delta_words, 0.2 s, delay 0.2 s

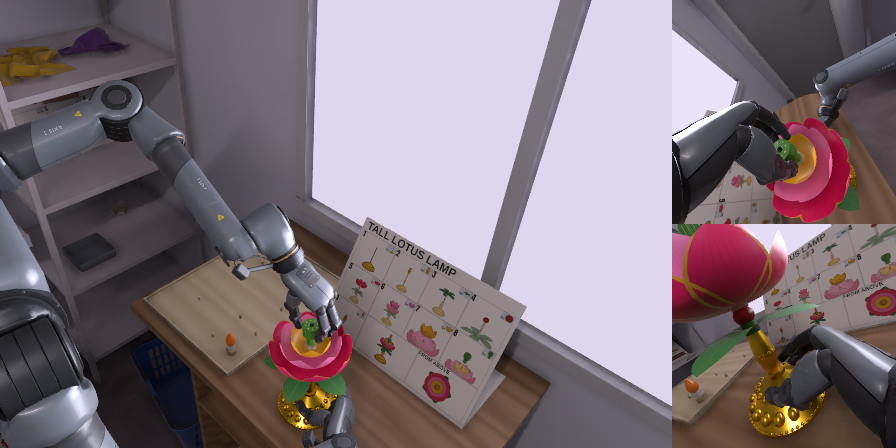R 1 991 703, -60 41 68, 68 -19 71, 48, tips 22 17 124, 26 77 124, 6 86 125, -13 41 61. L -12 792 717, 0 100 1, -87 0 49, 34, tips 16 -22 124, 26 -72 125, 6 -73 125, -13 -41 58. Base. Camera 1034, 3 60 80, 100 -5 0

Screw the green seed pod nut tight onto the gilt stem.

R left 1 down 11 near 1 tipnear 1 tipleft 1 close 15t495504499i500500500m500492499r500500500 L right 3 down 2 ccw 37 open 2t500502500i500499500m500499500r500501505 B500500500
